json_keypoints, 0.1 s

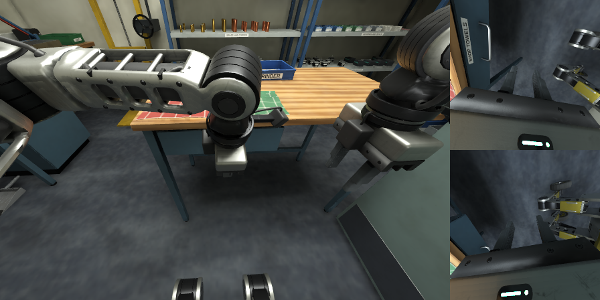R 294 -241 887, -1 0 -100, -100 -1 1, 46. L 354 -20 859, 29 1 -96, -96 -1 -29, 33. Base. Head -3 43. Camera 123 -4 1120, 73 -4 -68, -5 -100 0
{"right": {"points": [295.0, -241.1, 1007.1, 327.5, -240.6, 886.9, 261.1, -241.4, 887.3]}, "left": {"points": [319.5, -20.7, 973.6, 328.7, -20.0, 851.1, 379.1, -19.7, 866.2]}, "base": [0.0, 0.0, 0.000], "head": [-0.050, 0.751]}

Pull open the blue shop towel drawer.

{"left": {"points": [335.6, -19.8, 951.1, 363.7, -19.0, 831.7, 409.5, -18.7, 853.2]}, "base": [0.3, 0.0, 0.000], "head": [-0.047, 0.751]}
